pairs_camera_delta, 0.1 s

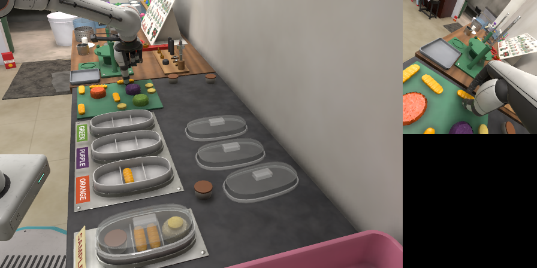R -299 -220 1343, 0 84 54, -28 -52 81, 5, tips 21 48 177, 23 85 178, 9 64 92, -15 60 82, -31 58 74. Base. Camera 563, 1 -84 -54

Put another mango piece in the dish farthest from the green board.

position x=+0 y=-12 z=-7 grip=-5 thumb thumb_x=+0 thumb_y=+6 thumb_z=-1 index index_x=+0 index_y=-5 index_z=-1 middle middle_x=+0 middle_y=+0 middle_z=+0 ring ring_x=+0 ring_y=+1 ring_z=+0 little little_x=+1 little_y=-1 little_z=+1 | base forward=+0 left=+0 turn_left=+0.0
